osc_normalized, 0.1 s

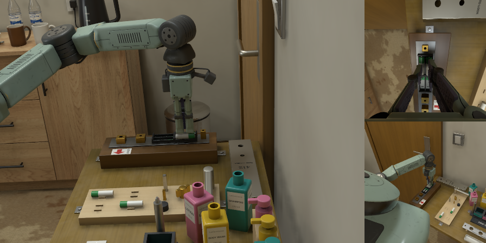R 742 45 86, 1 4 -100, -24 -97 -4, 13. Base. Camera 550 -1076 610, 15 90 -41, 98 -20 -8

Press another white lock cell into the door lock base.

[0.001, 0.004, -0.022, -0.011, 0.001, 0.000, 0.78, 0.000, 0.000, 0.000]
